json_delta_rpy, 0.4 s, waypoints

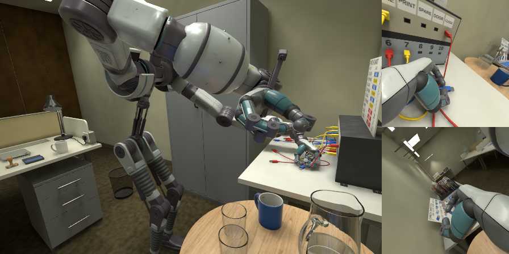R 735 -596 1157, 66 -67 -34, -71 -70 0, 7, tips 24 39 133, 26 78 135, 9 54 93. L 841 90 786, -36 -67 -64, -87 48 -1, 0, tips 24 -47 133, 26 -77 135, 9 -55 84. Base. Camera 702 -926 1251, -41 88 -24, 91 40 -7

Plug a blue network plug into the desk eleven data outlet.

{"right": {"position": {"x": 0.6, "y": 0.0, "z": -0.9}, "rotation": {"roll": 0.1, "pitch": 0.0, "yaw": -0.3}, "thumb": {"thumb_x": 0.1, "thumb_y": 0.1, "thumb_z": 0.0}, "index": {"index_x": -0.1, "index_y": -0.1, "index_z": 0.0}, "middle": {"middle_x": 0.0, "middle_y": 0.1, "middle_z": -0.6}}, "left": {"position": {"x": 0.6, "y": 0.0, "z": -0.3}, "rotation": {"roll": 0.1, "pitch": 0.6, "yaw": 0.6}, "thumb": {"thumb_x": 2.7, "thumb_y": -18.0, "thumb_z": -10.9}, "index": {"index_x": 3.3, "index_y": 17.8, "index_z": -8.9}, "middle": {"middle_x": 0.0, "middle_y": 0.0, "middle_z": -4.4}}, "base": {"forward": 0.3, "left": 0.0, "turn_left": -0.1}}
